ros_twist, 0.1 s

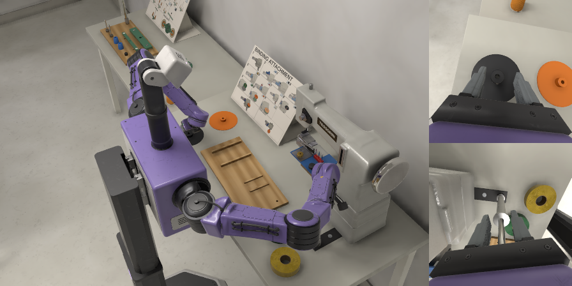R 510 -233 185, 0 0 -100, -93 -37 0, 42. L 316 540 71, -1 65 -76, 100 2 0, 58. Base. Camera -204 -1096 1627, 26 67 -70, 91 -42 -6

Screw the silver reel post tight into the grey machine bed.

right_twist: {linear: {x: 0.000, y: 0.000, z: 0.000}, angular: {x: 0.00, y: 0.00, z: 2.23}}
right_gripper: {position: 0.042}
left_twist: {linear: {x: 0.000, y: 0.000, z: 0.000}, angular: {x: 0.00, y: 0.00, z: 0.00}}
left_gripper: {position: 0.058}
cmd_vel: {linear: {x: 0.000, y: 0.000}, angular: {z: 0.00}}
